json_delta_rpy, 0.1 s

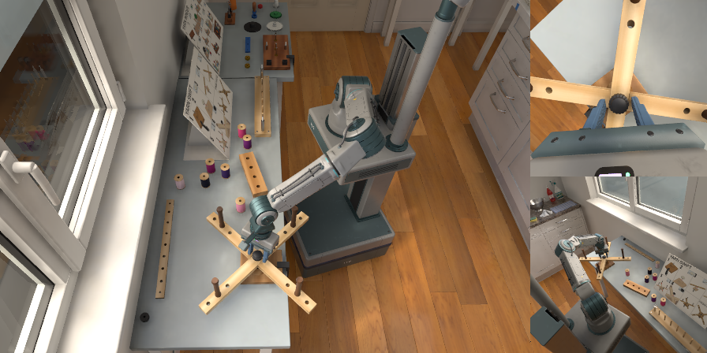R 543 408 859, 11 10 -99, 67 -74 0, 46. Base. Camera 701 989 2065, -18 -58 -79, -96 29 0

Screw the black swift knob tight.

{"arm": {"position": {"x": -0.5, "y": -0.7, "z": 0.2}, "rotation": {"roll": -2.1, "pitch": 1.9, "yaw": 3.6}}}
